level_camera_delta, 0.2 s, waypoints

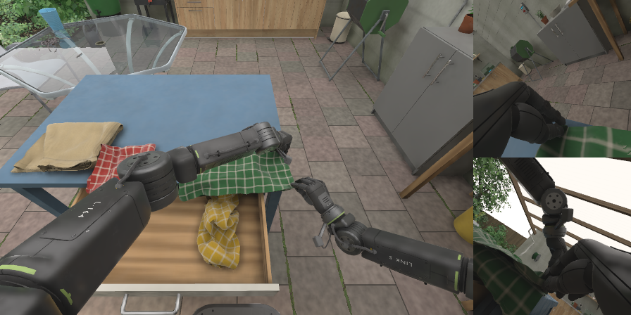R 183 554 348, -48 50 73, -27 -87 42, 0, tips 13 38 105, 18 44 106, 4 38 105, -10 39 103, -23 40 92. L 159 542 477, 11 98 14, -63 18 -76, 0, tips 12 -33 105, 21 -40 105, 3 -41 106, -10 -39 102, -23 -40 92. Base. Head 0 50. Camera 1363, 0 77 64, 100 0 0

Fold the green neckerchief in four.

R500500500t502517493i498488495m500496498r500500500l500500500 L500503503t502486495i495507497m500503498r500498500l499498500 E499500
